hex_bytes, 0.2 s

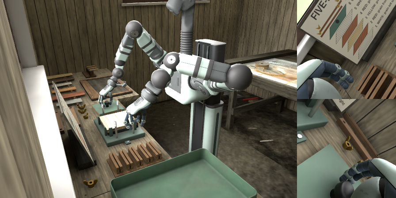R -270 574 1262, 0 100 0, -86 0 -51, 30, tips 13 18 105, 20 61 105, 5 60 105, -9 33 56. L -59 433 754, 1 100 1, 96 -1 27, 32, tips 13 -17 104, 20 -62 105, 5 -62 105, -8 -34 55. Base. Camera 611, -1 40 92, 100 3 0

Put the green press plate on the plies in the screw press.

7FA809800800800800BAC8018278008007DD8008007D38008008008008008008008008008009C1800800800800800800800800800800800800800800800
